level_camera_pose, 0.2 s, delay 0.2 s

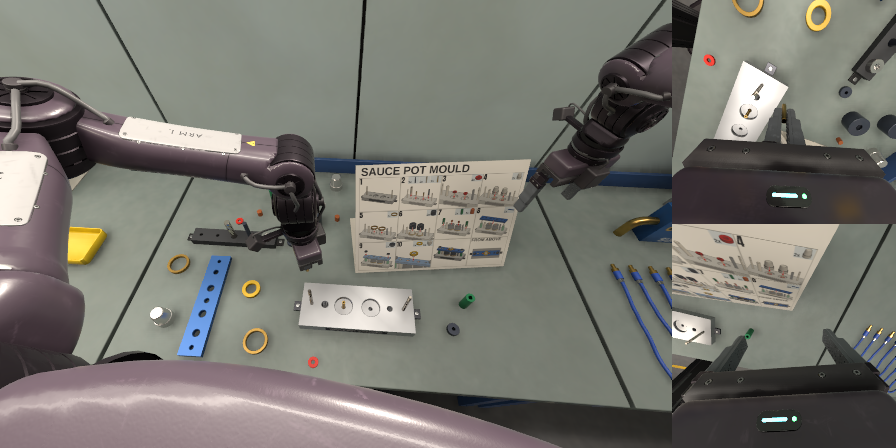R 438 448 385, 0 100 0, 96 0 28, 110. L -68 568 301, -1 100 0, -36 0 93, 7. Base. Camera 1581, 0 81 58, 100 0 0
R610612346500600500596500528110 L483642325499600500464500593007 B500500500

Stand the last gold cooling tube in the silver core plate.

L506646317500600500464500593000
